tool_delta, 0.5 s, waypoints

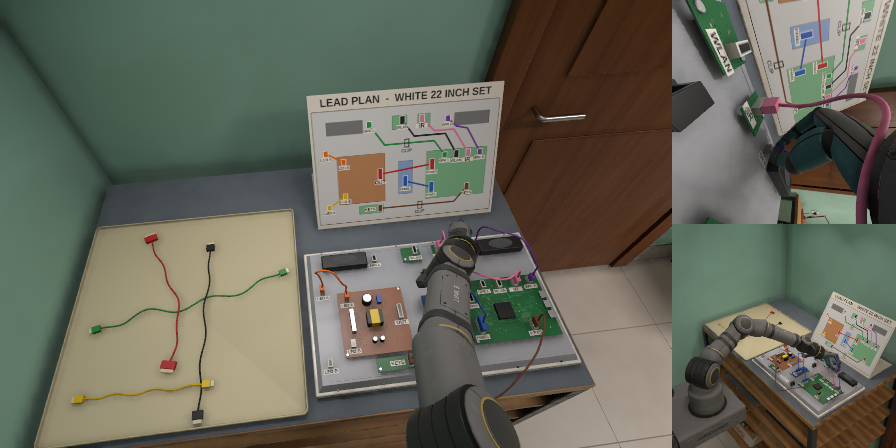R 286 711 460, 58 80 16, -2 -18 98, 0, tips 13 31 103, 13 50 105, 5 38 53. Base. Camera 1601, 0 81 59, 100 0 0

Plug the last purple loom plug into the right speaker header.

R505497511499500504499t508526487i506473486m500500500 B500500500
